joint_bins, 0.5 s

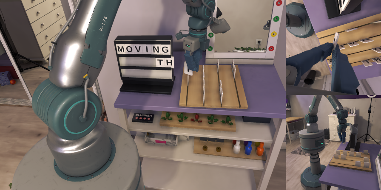R joints 7 33 100 6 47 85, 582 -51 144, 0 7 -100, 99 -11 -1, 3. Torso joints 162. Camera -179 -437 638, 60 54 -58, 61 -79 -11

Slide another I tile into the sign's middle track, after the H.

120 136 107 125 144 70 0 128
